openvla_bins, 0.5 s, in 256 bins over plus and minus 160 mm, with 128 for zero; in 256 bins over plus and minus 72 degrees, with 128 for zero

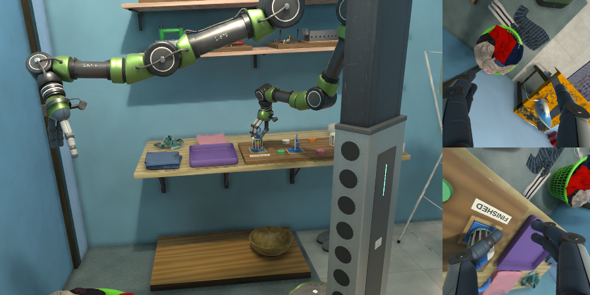R 193 -63 1917, -32 93 18, -66 -8 -75, 46, tips 0 -31 145, 12 32 146, -12 32 146. L -457 0 1061, 4 95 30, 66 20 -73, 126, tips 0 75 145, 12 -74 147, -12 -74 147. Base. Camera 676, -4 -95 -30

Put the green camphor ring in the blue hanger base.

198 154 158 142 95 94 106 128 128 128 128 128 128 128 128 128 128 128 128 128 128 128 255 128 128 128 128 128 128 128 128 128 128 128 128
